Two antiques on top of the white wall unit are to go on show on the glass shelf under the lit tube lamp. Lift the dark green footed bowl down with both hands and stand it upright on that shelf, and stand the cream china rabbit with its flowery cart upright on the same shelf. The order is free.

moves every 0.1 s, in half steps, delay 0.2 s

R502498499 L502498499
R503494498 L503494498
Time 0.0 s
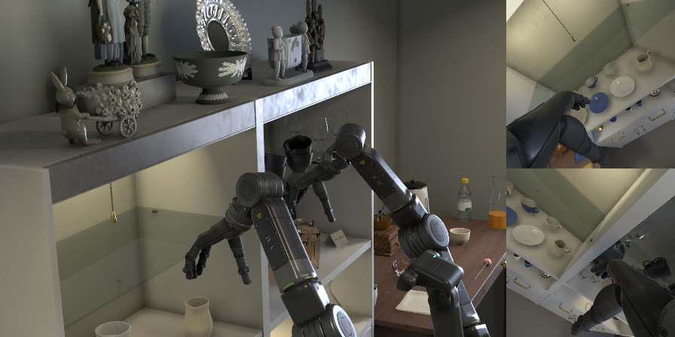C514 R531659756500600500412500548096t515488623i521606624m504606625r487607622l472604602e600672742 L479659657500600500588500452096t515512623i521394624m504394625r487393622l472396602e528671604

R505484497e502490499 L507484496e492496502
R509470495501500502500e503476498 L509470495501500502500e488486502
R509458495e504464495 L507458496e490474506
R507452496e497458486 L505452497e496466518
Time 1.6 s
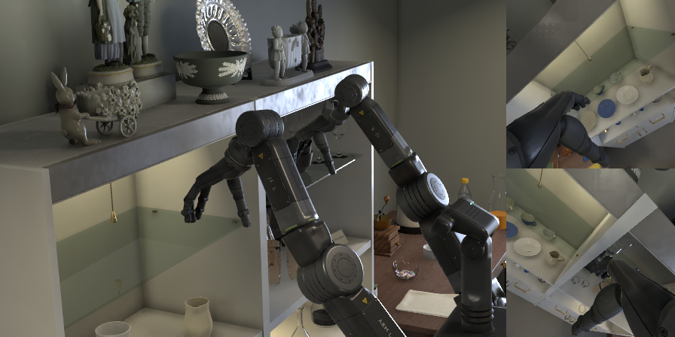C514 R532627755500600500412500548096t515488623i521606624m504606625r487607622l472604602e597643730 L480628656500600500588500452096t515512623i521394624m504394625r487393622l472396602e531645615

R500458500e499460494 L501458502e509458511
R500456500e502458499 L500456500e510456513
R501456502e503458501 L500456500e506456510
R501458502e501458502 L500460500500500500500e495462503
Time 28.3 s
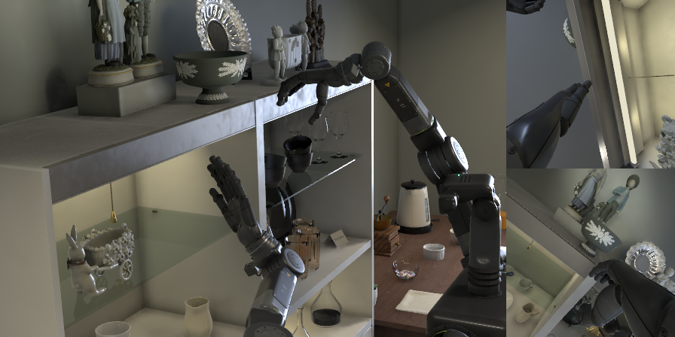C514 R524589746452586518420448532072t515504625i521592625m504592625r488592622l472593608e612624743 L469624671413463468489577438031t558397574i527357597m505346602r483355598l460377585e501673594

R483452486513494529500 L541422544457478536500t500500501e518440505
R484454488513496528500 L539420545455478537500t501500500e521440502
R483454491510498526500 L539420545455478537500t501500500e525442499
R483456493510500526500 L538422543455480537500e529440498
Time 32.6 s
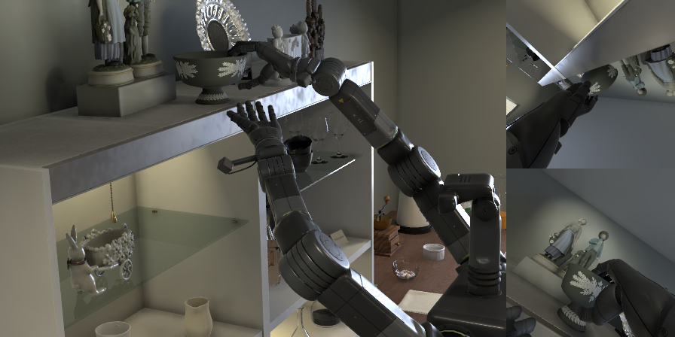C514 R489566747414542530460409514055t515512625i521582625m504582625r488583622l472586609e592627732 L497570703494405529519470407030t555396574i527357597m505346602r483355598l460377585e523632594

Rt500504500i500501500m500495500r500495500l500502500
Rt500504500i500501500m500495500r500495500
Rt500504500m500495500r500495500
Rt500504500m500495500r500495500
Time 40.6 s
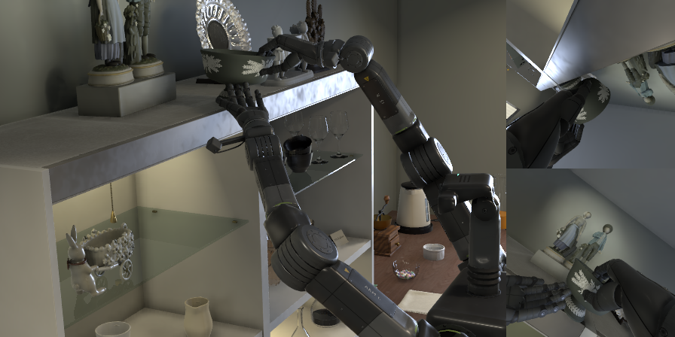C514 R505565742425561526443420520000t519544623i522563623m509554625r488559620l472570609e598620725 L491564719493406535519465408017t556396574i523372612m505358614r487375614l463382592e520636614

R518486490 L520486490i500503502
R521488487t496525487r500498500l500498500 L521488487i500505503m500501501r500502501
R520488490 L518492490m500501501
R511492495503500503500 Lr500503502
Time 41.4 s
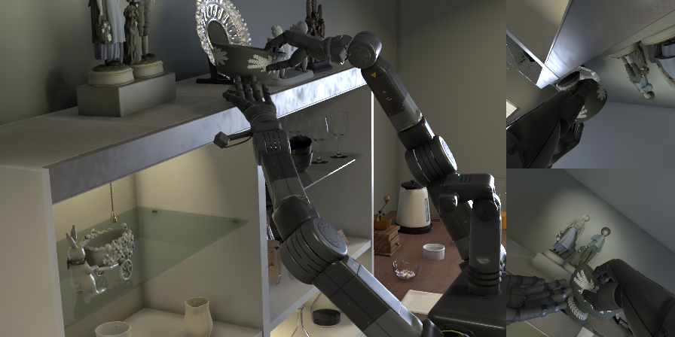C514 R509562740425560526443420520000t520543623i521564623m508553625r488555620l472567609e600619724 L495561717493406534519465408012t556396574i523378616m504360616r487379616l463382592e524632611

Lm500503502
Rt494524487r500499500l500499500 Li499502501
hold
R504494499 Li500502501
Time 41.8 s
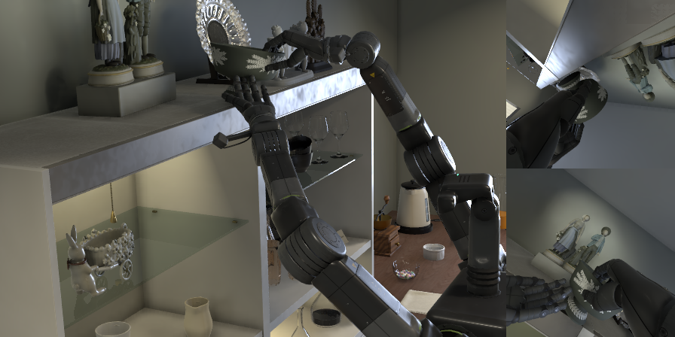C514 R508562740425560526443420520000t520544623i521564623m508553625r488556620l473565609e600619724 L495562717493406534519465408010t556396574i523381617m505362617r487379616l463382592e524632611

Li500502501
R503494497t494524488m497486492r500502500l500499500 Li500502501
Li500502501m500503502
Li500502501m500504503
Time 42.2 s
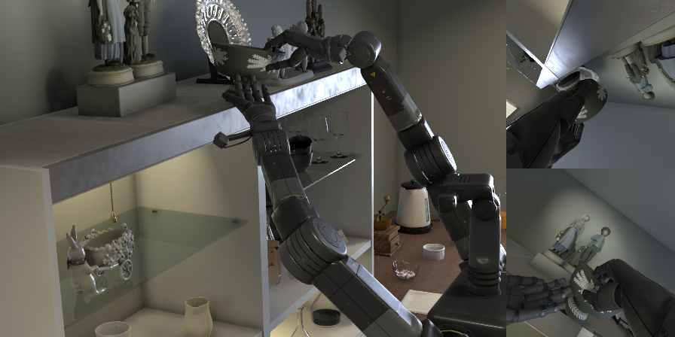C514 R509562740425560526443420520000t520543623i521564623m508553625r488554620l473564609e600619724 L495562717493406534519465408009t556396574i522383618m505363618r487379616l463382592e524632611

Rt495524488i501493498m502490494r500498500 Li500502501
L504498499i500502501
L507502502i500502501m500503502
Rt494524488r500501500l500499500 L509508508i500502501m500503502
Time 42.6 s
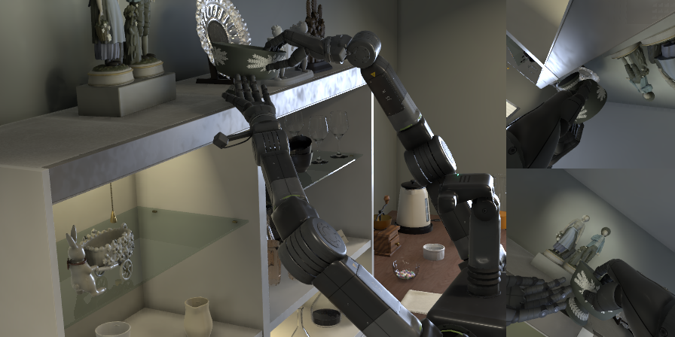C514 R509562740425560526443420520000t518544623i520564623m502551624r487555620l473564609e600619724 L495562717493406534519465408007t556396574i522385619m505364619r487379616l463382592e524632611

L512510511i500502501m500503502e510492505
L512510513i500502501m499503502e511490507
R505494494503500503500 L514508512
Rt493523488r501499500l500499500 L512506511m500503502
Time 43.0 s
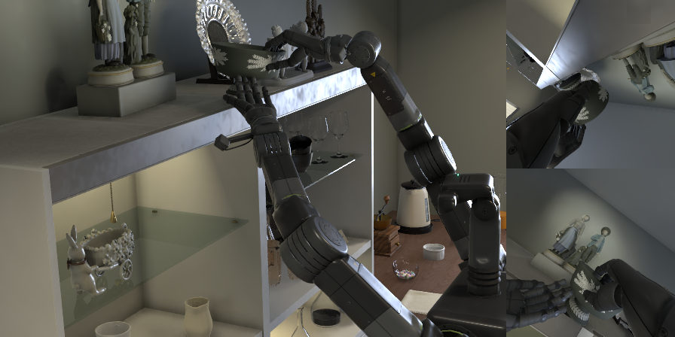C514 R509562740425560526443420520000t517544623i521564624m502551624r487555621l473563609e600619724 L495563719493406534519465408004t556396574i522387621m505367621r487379616l463382592e525631612

R503494497 Lm500503502
L504500499m500503502
Lm500503502
Rt492523488m503489493l500499500 Lm500503502
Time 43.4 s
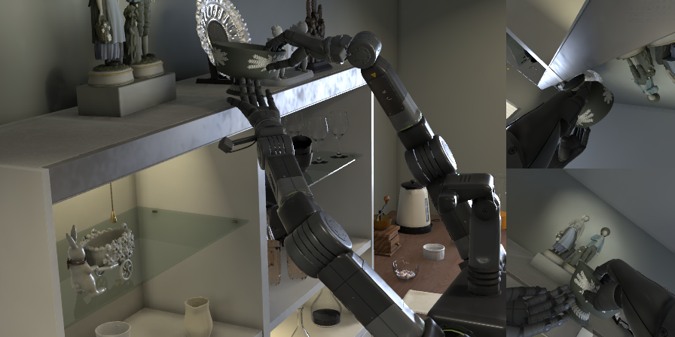C514 R509562740424560527444420520000t517544623i521564624m502551624r488556621l473562609e600619724 L497565722493406534519465408002t556396574i522389621m505370623r487379616l463382592e526629613

Lm500503502
Lm500504502
hold
L505494496
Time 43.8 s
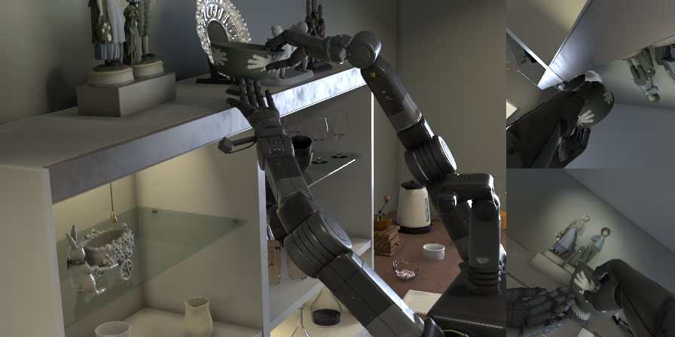C514 R509562740424560526443420520000t517544623i521564624m501551624r488555621l473561609e600619724 L497565721493406534519465408001t556396574i522389621m506372625r487379616l463382592e526629613

L505494496
hold
Rm504488493l500499500
hold
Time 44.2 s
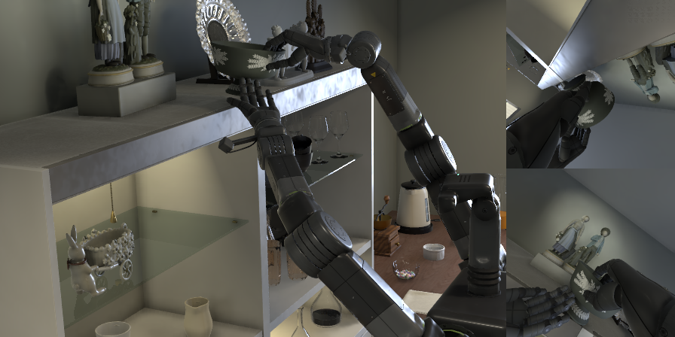C514 R509562740424560526444420520000t517544623i521564624m501551624r488555621l472561609e600619724 L497565721493406535519465408000t556396574i522389621m506373625r487379616l463382592e526629613

hold
Lm498498499r500505503
Lm497498499r500505502
hold
Rt492523487m504487492l500499500 Lm498500500
Lm499500499
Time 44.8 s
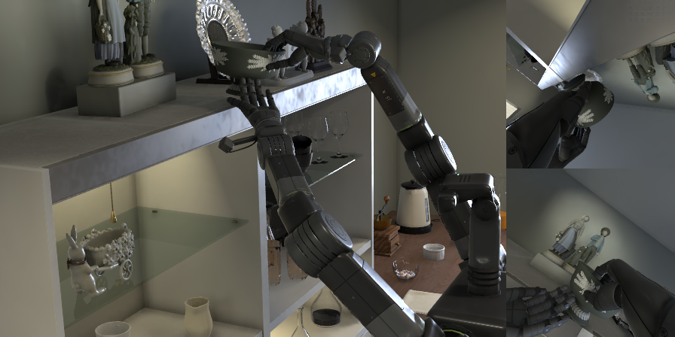C514 R509562740424560526444420520000t517544623i521564624m501551624r488555621l472560609e600619724 L497565721493406534519465408002t556396574i522389621m505371624r487383618l463382592e527629613

Lm498499499
hold
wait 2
R514492490502502501500 L514494491500502500500
R526488482502504501500 L524490484500504500500
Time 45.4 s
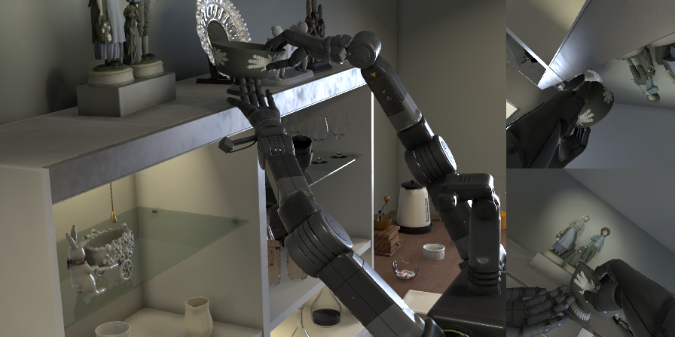C514 R509562740424560527444420520000t516544623i521564624m501551624r488555621l472559609e600619724 L497565721493406534519465408001t556396574i522389621m503372624r487384618l463382592e527629613

R539488469502508499500 L534490475502510499500
R547492463501514496500i500492498m504486491 L539498469502516499500
R547504456501522491500 L539512469500524500500
R544520453500528487500 L535526470498528501500
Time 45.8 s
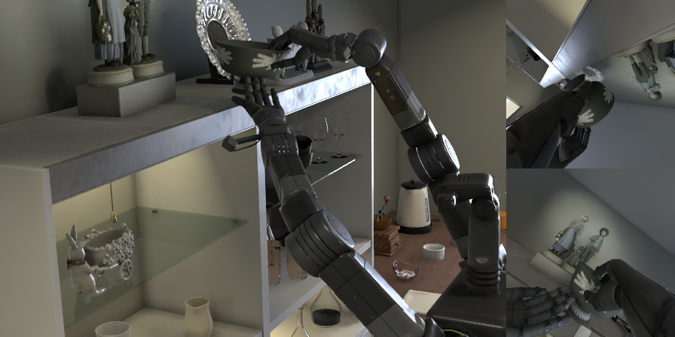C514 R513561737426561529444420522000t516544623i521564624m501551624r488555621l472559609e603618725 L501564719494406535516465408001t556396574i522389621m503372624r487384618l463382592e527628609

R541542456498528488500m502487492 L529546472498528501500
R539560463499524490500 L530562474496524501500m498497498
R535574472500516494500t491524487m501488492 L529572479494516502500
R530580476501508498500m498491495r500501500 L530576480492510502500
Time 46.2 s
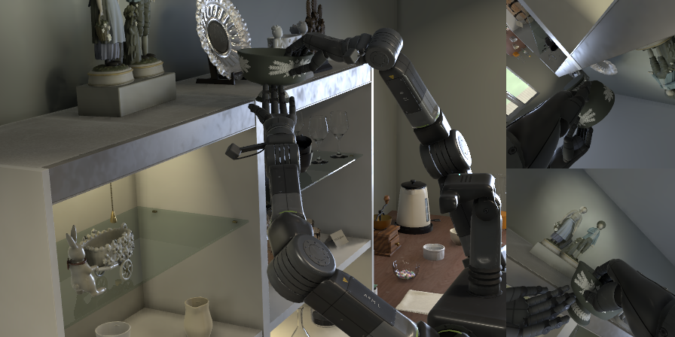C514 R522566729437567540442425533000t517544623i520564624m504552624r488555621l472559609e609615723 L508570713500407537499463407001t555396574i522389621m503372624r487384618l463382592e516640604

R524582476 L525578478492502502500
R515582473500496500500 L519578473492498502500
R503580470502492499500m501488492r500499500 L509576468492494502500m499498499e519488440
R494582468502488499500 L500578466492490500500e524484440
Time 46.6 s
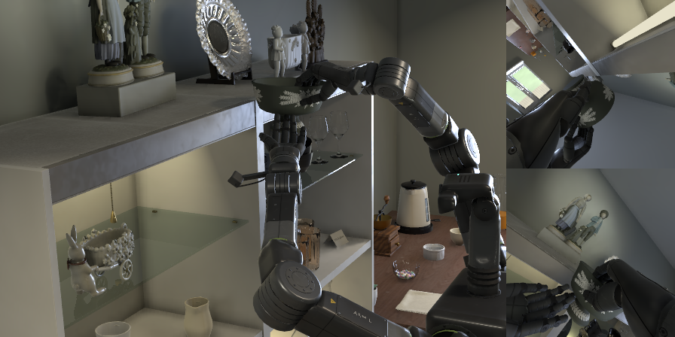C514 R528583723442568545443427538000t517544623i521564624m504552625r488555621l472559609e617617734 L513586709503409542493458410001t555396574i522389621m501371624r487384618l463382592e512646594

R487582472502484499500 L494578468492486500500e528480448
R483580478502480499500m498489494 L491576471492480500500e531478457
R473578487502476499500 L485574479492476500500m499499500e533472471
R465574496502472499500r500501500 L479572486493472498500m499499499
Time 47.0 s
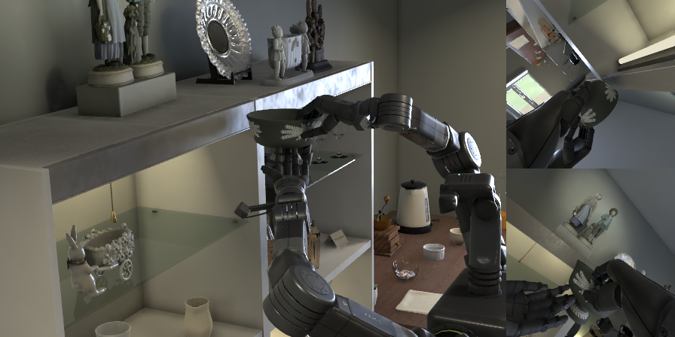C514 R526601717439568540440427534000t517544623i521564624m508554625r488555621l472559609e619621743 L513603703501412548499452412003t555396574i522389621m501369623r487384618l463382592e516643581

R456570507500468500500m499487493 L472566496493468498500i499502501m498499499
R449564518501466502500 L466560504493466498500e518470524
R441556526502466501500 L460552514496466499500e506478540
R435550533502466501500t491523488m498488493r500499500 L456546522496466499500e493488552
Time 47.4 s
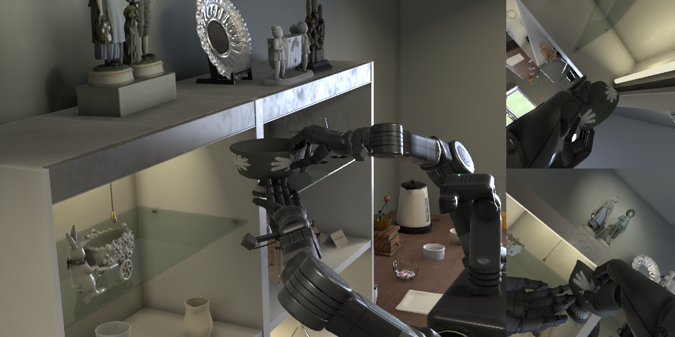C514 R518618716433569528434428522000t517544623i521564624m506554625r488555621l472559609e616630753 L508619699491415552515447416002t555396574i522389621m500370623r487384618l463382592e522637578

R432542538502466501500 L452538529498466499500i501500500m498498498e485496561
R433536540501468502500 L450532534498468499500i501499500
R431532540501472502500m500486492r500501500 L449530537499472498500i502499500
R431526540501476504500 L446526535499476498500i502499500
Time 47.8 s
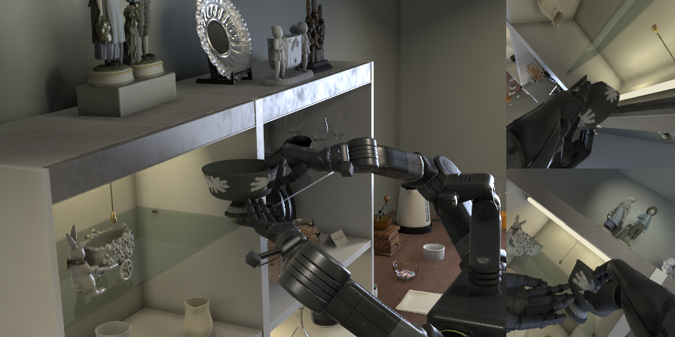C514 R504629722429570511431428505000t516544623i521564624m505554626r488555621l472559609e612642763 L498629703478417551534444425002t555396574i521389621m499370623r487384618l463382592e522635587

R432522538503480503500 L445524533499480498500i502496498
R435518533503484503500i500493498m496489493r500499500 L445520533500484500500i501495497m498498498e472530552
R443512526501488504500 L450516528502490499500i499495497
R450508522501492504500m497487492 L453510523502494499500i498498499
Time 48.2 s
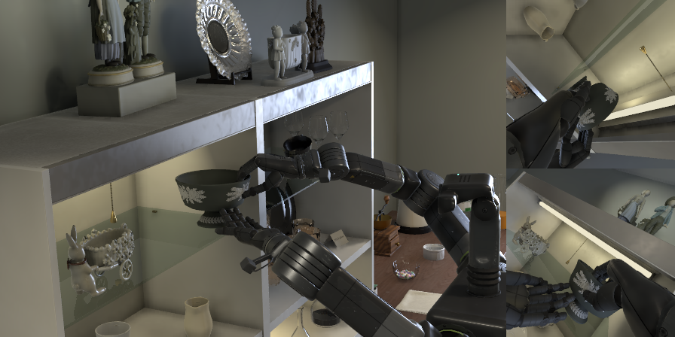C514 R489636731428570498431428493000t518544623i522564624m509554626r488556621l472559609e605651766 L486636711468418548546442433003t555396574i523387621m498371623r486384618l463382592e520635601

R461504516m500485491r500501500l501499500 L463506516i498502501
R472500511 L474502512500498500500i499502501
R487496506t494523488m503484490 L487500506
Li500502501
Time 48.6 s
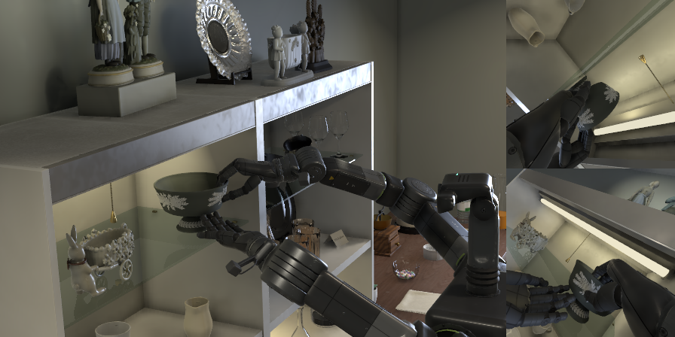C514 R478640736428570494431428489000t515544623i522564624m502553625r488554621l472560609e597655765 L475639717465418546550442435005t555396574i522383619m497370623r486384618l463382592e515641608

Lm498498498
Rm501485491r500498500l500499500
hold
Li501502501
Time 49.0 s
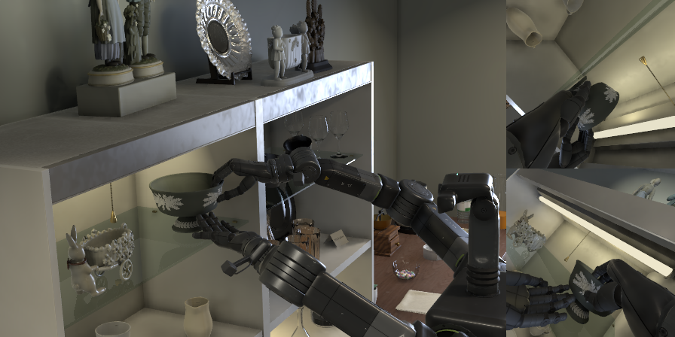C514 R476640738428569494431428489000t515544623i522564624m504554625r488556621l473559609e596656764 L474640718464418546550442436004t555396574i522385620m497371623r486384619l463382592e515642609

R503496495m498487492r499502501 Lm498497498
R502496493r499504501 L503496497i500502501
Li500502501
R503494495 Li499502501m498499499
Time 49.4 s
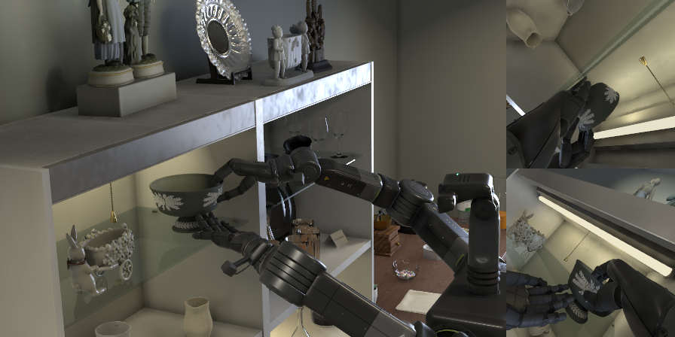C514 R476640738428569494431428489000t517544623i522564624m508554625r488554621l473559609e596656764 L473640718464419546550442436003t555396574i523386620m497371623r486384619l463382592e515642609

Rr501498499l501500500 Li498502501
Li497501501
Li497500500
R503498497r500498499l501499499 L503498497i498497498
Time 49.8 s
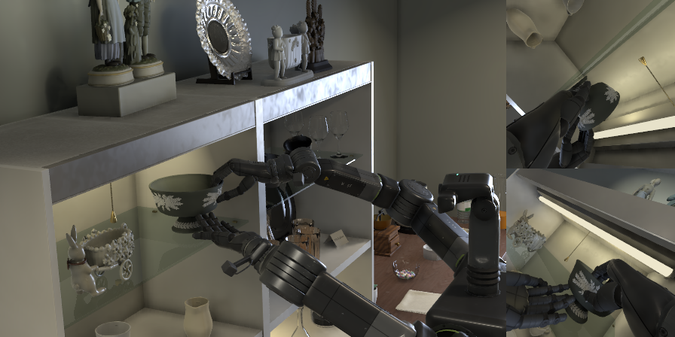C514 R475640737428569494431428489000t517544623i522564624m507554625r488556621l473559609e595656764 L474640718464419546550442436003t555396574i522386621m496370623r486384619l463382592e515642609

R503502497 L503502497i499498499r501500500
R503506497 L501506498i500498499
R503506497 L502506499i501498499
R503506497 L501506498502500501500i502498499
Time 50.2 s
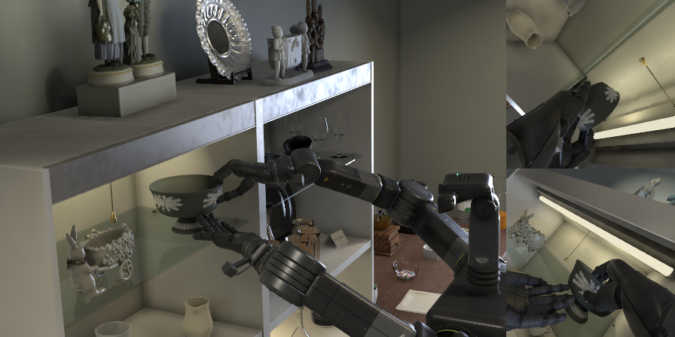C514 R475641737428569494431428489000t517544623i522564624m507554625r488554620l474558608e596656764 L474641718464419546550442436004t555396574i521385620m496370623r486385619l463382592e515642609

R503504497 L503506497i503498499m498498499
R503504497t493523489m498486492l499501501 L503506497i503498499
R503496497 L503496497500500500500i501498499
R501494498 L501494498i499498499m498499499
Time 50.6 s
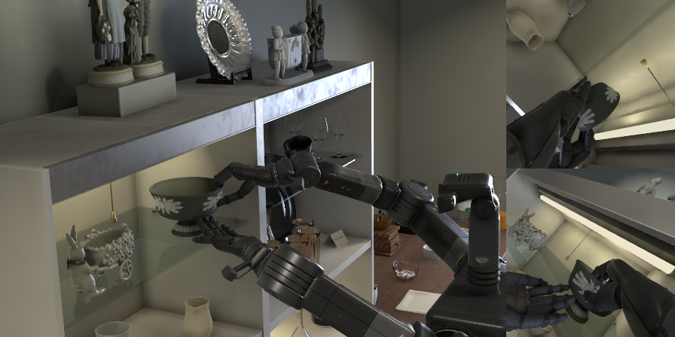C514 R475642737428569494432428489000t517544623i522564624m507554625r488554620l474558608e596657764 L474642718465418545550443435005t555396574i523384620m496369622r486384619l463382592e514643609

hold
Li498498499
Li499499500
hold
R501498496498498501500t495515493i499496499m497489494l500499500 Li500501501
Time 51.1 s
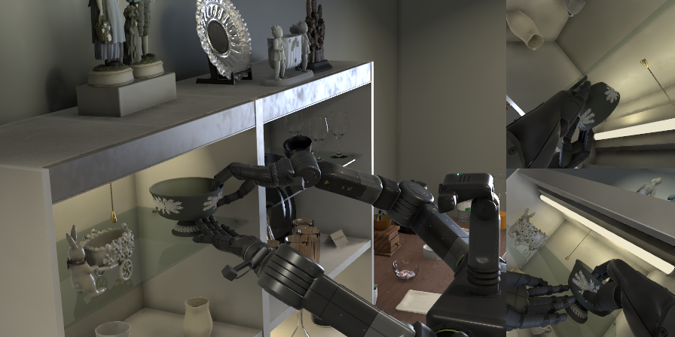C514 R475642737428569494432428489000t517544623i523564624m509554626r488554620l473560609e596657764 L474642718465418545550442436006t555396574i523382619m496368621r486384619l463382592e514643609

Rt499504499i500499500m499498499l500499500
Rt500499500i500501500m501501500r500501500l500501500
Rt500498500i500501500m501502500r500502500l500502500 Li500499499
Rt499498500i500502500m501502500r500503500l500503500
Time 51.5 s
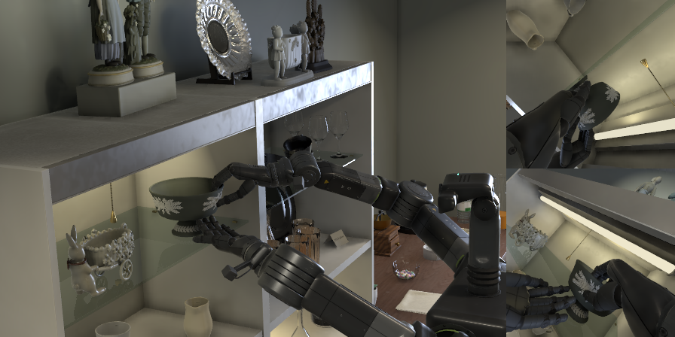C514 R475642737428570493431428489001t517544624i522564624m508554626r488554620l473559609e595657764 L474642718465418545550442436006t555396574i522383619m496368621r486384619l463382592e514643609

Rt499498500i500502500m501502500r500503500l500504500 Li501498499
Rt498488500i500507500m500510499r500508501l500508500
Rt497478500i500514501m499517499r500514501l500512500
Rt497478500i498515501m497516500r500515501l500511500 Li500498499
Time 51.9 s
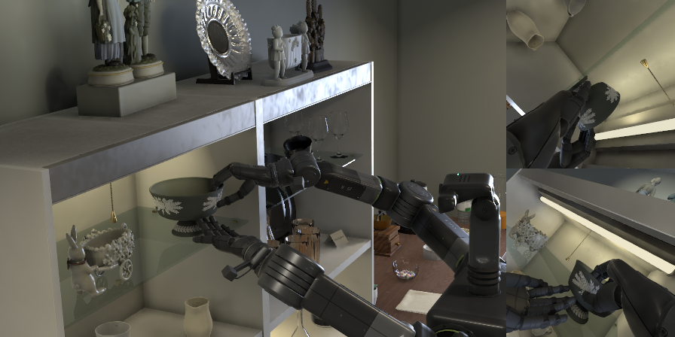C514 R475642737428569493432428489007t518540624i523567624m509557626r488557620l473563609e596657764 L474642718464418545550442436005t556396574i522384620m496368621r486384619l463382592e514643609

Rt499487500i499509501m498510500r500511501l499508500
Rt500496500i498502500m497503500
Ri499498500 Li500501500
R504492499i499496500m498500500 L505498494
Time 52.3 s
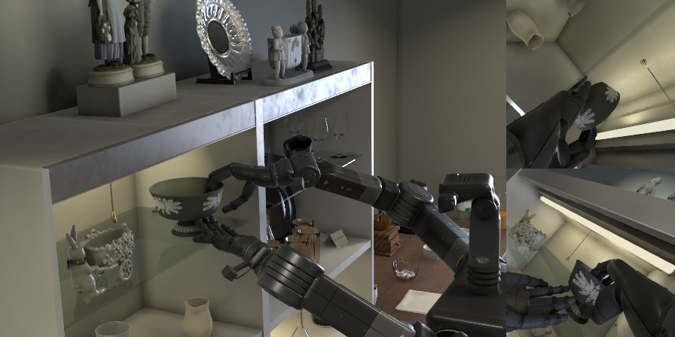C514 R475642737428569493432428489044t515519624i522583625m506574625r488573621l473575609e595657764 L474642718465418545550442436007t556396574i523382618m496368621r486384619l463382592e514643609

R508480500499500504500i500496500 L515498481
R516466497498500507500i500495500 L527496465i500502501
R529454498499500511500i500495500 L539496448
R542452500499500511500 L547494435
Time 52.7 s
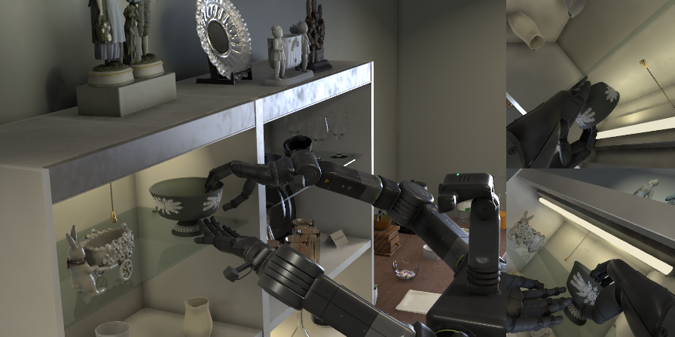C514 R476640738427568493433427489042t515519624i521578625m504574625r488574622l472576609e596657764 L475642716464418546550442436006t555396574i523383619m496368621r486384619l463382592e514643608

R560468505499500511500 L554496429i500502501e513486440
R573484507499500509500 L555496429e517486438
R580494507498500507500 L556496430e517490438
R575496506499498504500 L553498434e513500440
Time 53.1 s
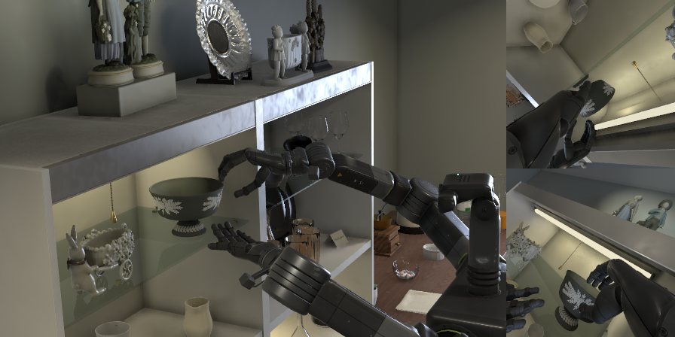C514 R485632738422562492439422490040t515519624i521574625m504574625r488574622l472576609e602656767 L485642703464418546550442436005t556396574i523385620m496368621r486384619l463382592e516640597

R564498505499498504500 L547498442e501516443
R549498502 L536498453e497520455
R525498499501500502500 L517498474e497512476
R508498498 L505498490e500502492
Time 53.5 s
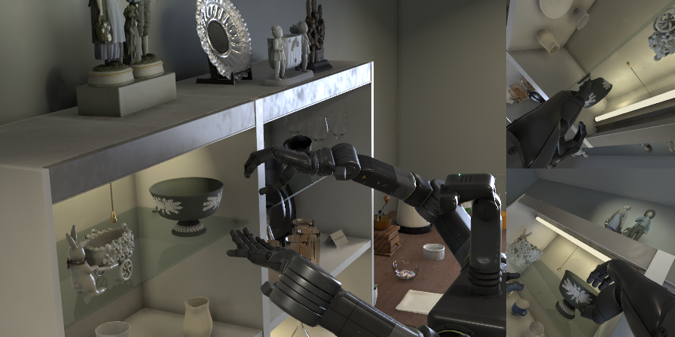C514 R501632740419558492442419490040t515519624i521574625m504574625r488574622l472576609e617659774 L496642689464418546550442436004t556396574i523386620m496368621r486384619l463382592e518641582

Le499500498
hold
hold
hold
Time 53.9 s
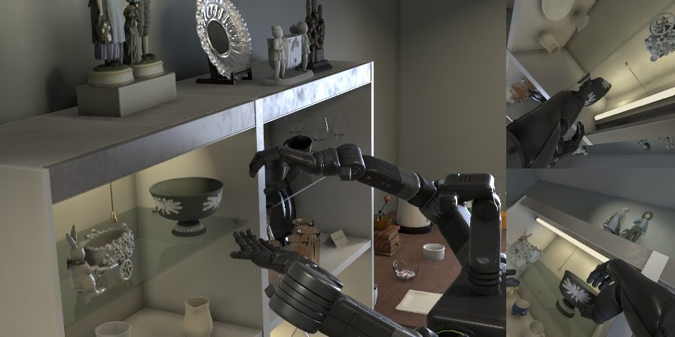C514 R501632740419558492443419490040t515519624i521574625m504574625r488574622l472576609e618660774 L496642688464418546550442436004t556396574i523386620m496368621r486384619l463382592e518642581

hold
R505498496 L501500498
L499500498500502500500
hold
hold
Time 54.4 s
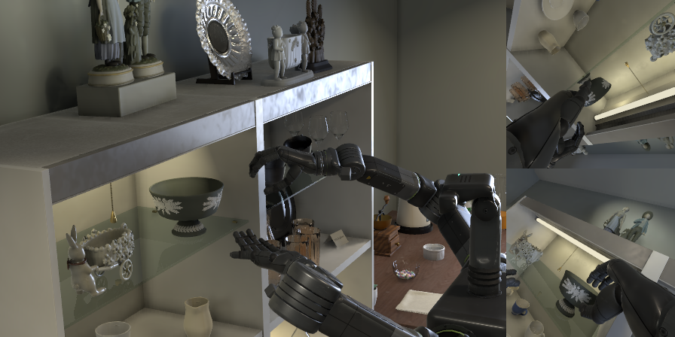C514 R502632740419558492442419490040t515519624i521574625m504574625r488574622l472576609e618660774 L496642688465418545550442435004t556396574i523386620m496368621r486384619l463382592e518642581

hold
hold
hold
hold
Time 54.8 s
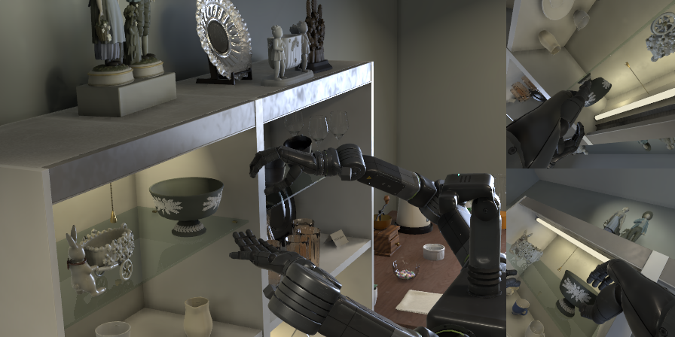C514 R502632740419558492442419490040t515519624i521574625m504574625r488574622l472576609e618660774 L496642688465418546550442435004t556396574i523386620m496368621r486384619l463382592e518642580

hold
hold
hold
hold
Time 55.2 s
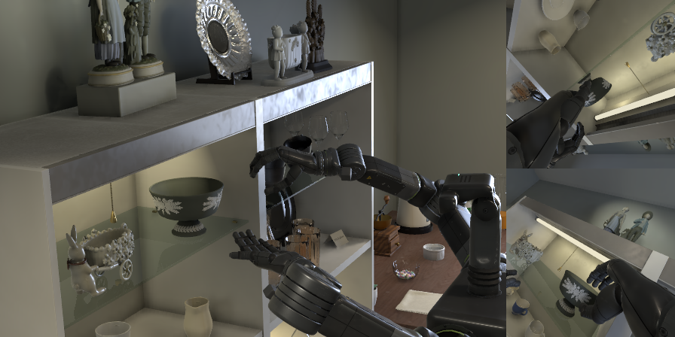C514 R502632740419558492442419490040t515519624i521574625m504574625r488574622l472576609e618660774 L496642688465418546550442435004t556396574i523386620m496368621r486384619l463382592e518642580

hold
hold
hold
hold
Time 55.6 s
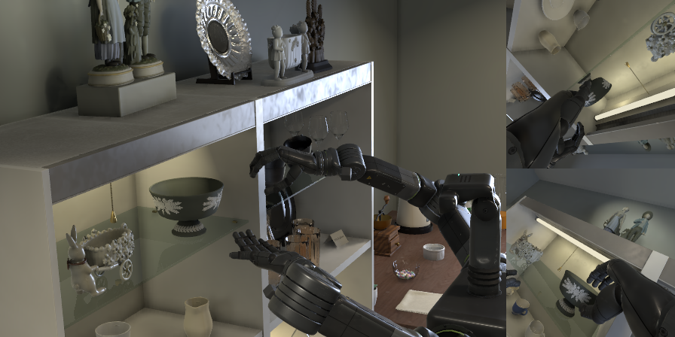C514 R502632740419558492442419490040t515519624i521574625m504574625r488574622l472576609e618660774 L496642688465418546550442435004t556396574i523386620m496368621r486384619l463382592e518642580

done
